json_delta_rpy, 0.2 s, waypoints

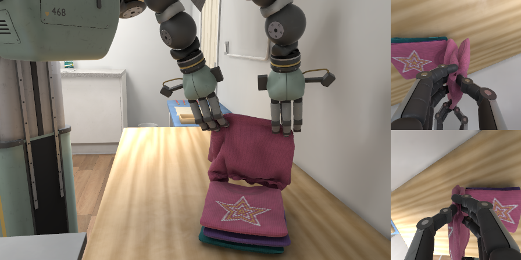R 607 171 223, 3 33 -94, 30 -90 -31, 1, tips 0 -5 143, 23 1 144, 0 14 148, -23 6 144. L 453 120 221, 24 39 -89, -30 90 31, 4, tips 0 7 143, 23 -5 144, 0 -15 147, -23 -8 145. Base. Camera 754 -529 398, -47 84 -27, 87 49 3

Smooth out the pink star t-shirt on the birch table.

{"right": {"position": {"x": 3.6, "y": -9.5, "z": -3.0}, "grip": 0.00, "thumb": {"thumb_x": 0.0, "thumb_y": 9.7, "thumb_z": -5.2}, "index": {"index_x": 0.0, "index_y": -0.1, "index_z": 0.0}, "middle": {"middle_x": 0.0, "middle_y": -11.9, "middle_z": -4.6}, "ring": {"ring_x": 0.0, "ring_y": -1.5, "ring_z": 0.0}}, "left": {"position": {"x": 3.3, "y": -8.7, "z": -3.3}, "rotation": {"roll": 0.0, "pitch": 0.0, "yaw": -0.1}, "grip": 0.00, "thumb": {"thumb_x": 0.0, "thumb_y": -11.2, "thumb_z": -5.8}, "index": {"index_x": 0.0, "index_y": 1.2, "index_z": -0.4}, "middle": {"middle_x": 0.0, "middle_y": 10.2, "middle_z": -3.3}, "ring": {"ring_x": 0.0, "ring_y": 3.8, "ring_z": -1.2}}, "base": {"forward": 0.0, "left": 0.1, "turn_left": 0.0}}
